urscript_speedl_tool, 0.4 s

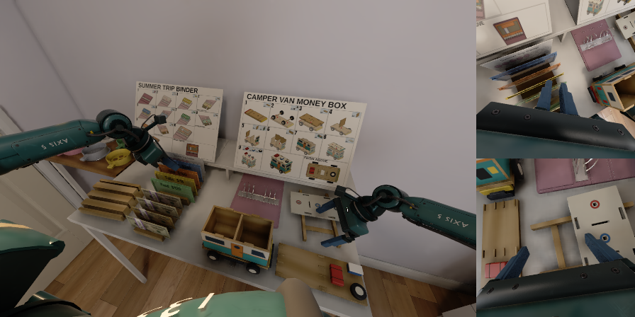R 282 530 306, -52 84 13, 21 -2 98, 110. L -216 375 434, 40 87 28, 61 -2 -79, 16. Base. Head 16 39. Camera 567, 0 62 78, 100 0 0

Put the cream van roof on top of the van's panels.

speedl(in_tool([0.000, -0.087, 0.000, 0.00, 0.00, 0.00]), a=5) # right
rq_move(1) # right
speedl(in_tool([0.000, 0.000, 0.000, 0.00, 0.00, 0.00]), a=5) # left
rq_move(218) # left
set_base([0.000, 0.000, 0.000])
set_head([0.00, 0.00])
